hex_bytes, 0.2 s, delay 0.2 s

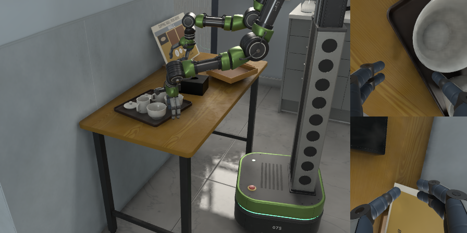R -20 693 1978, -62 78 6, -78 -62 7, 27, tips 0 -23 145, 12 22 146, -12 21 146. L -34 778 1479, 1 100 0, -29 0 96, 82, tips 0 50 146, 12 -49 147, -12 -49 147. Base. Camera 826, -1 48 88, 100 3 0

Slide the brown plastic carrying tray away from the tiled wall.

7D8760791834915679C7780080080080080080080080080078B789819800800800594800800800800800800800800800800800800
